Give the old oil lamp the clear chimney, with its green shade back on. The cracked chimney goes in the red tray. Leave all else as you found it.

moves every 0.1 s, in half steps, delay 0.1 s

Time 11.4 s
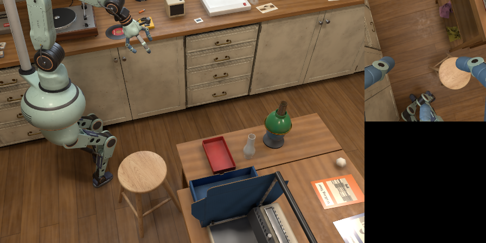C549 R449747592541591499452521415095t500444647i548528647m452528647e338669605

B570491449
B572491448
B573491447
B574491447
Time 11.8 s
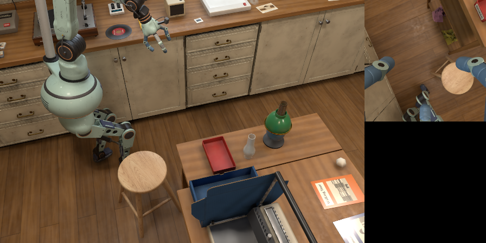C549 R471747592540591493439521423095t500444647i548528647m452528647e363669621

B574491446
B574491446
B575490445
B576490445
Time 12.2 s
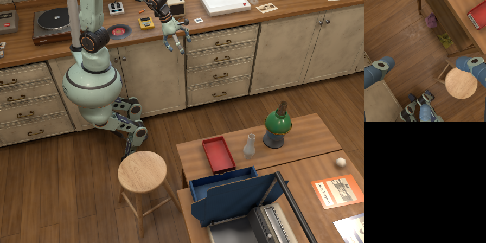C549 R494747589539591486428521434095t500444647i548528647m452528647e392669636

B576490445
B576491444
B576491444
B577490444
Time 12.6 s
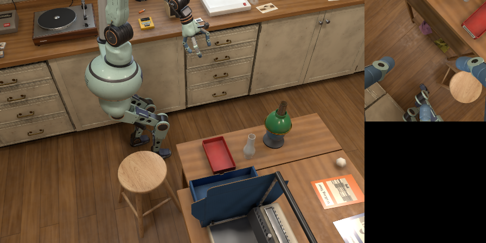C549 R516747582536591480418521447095t500444647i548528647m452528647e423669645

B576490446
B574491447
B574491446
B572491447
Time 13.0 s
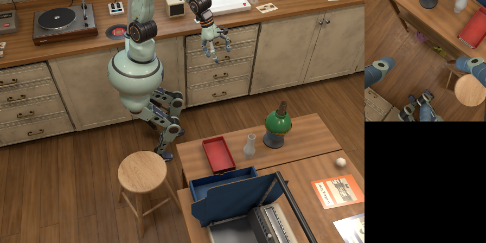C549 R538747571532591474410521461095t500444647i548528647m452528647e456669648

B573491447
B570491449
B569492450
B566492452
